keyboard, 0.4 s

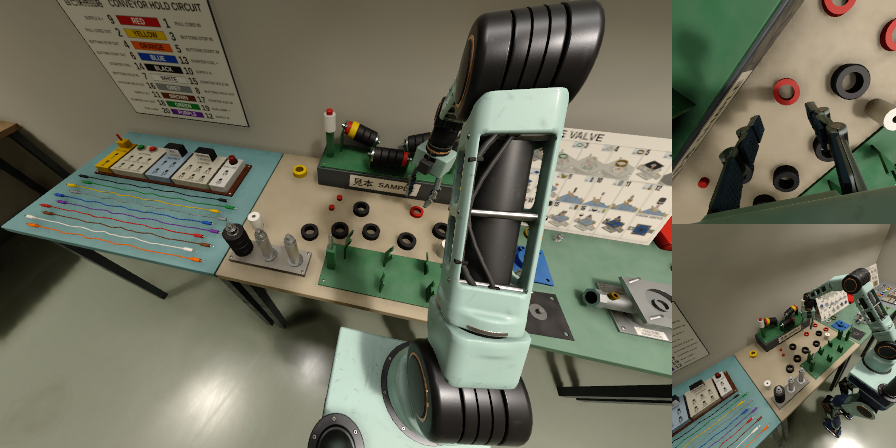R 278 558 530, 1 100 0, 68 -1 -74, 62. Base. Camera 658, 0 80 59, 100 0 0

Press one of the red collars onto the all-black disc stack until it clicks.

> d17 f34 w1 k1 e1
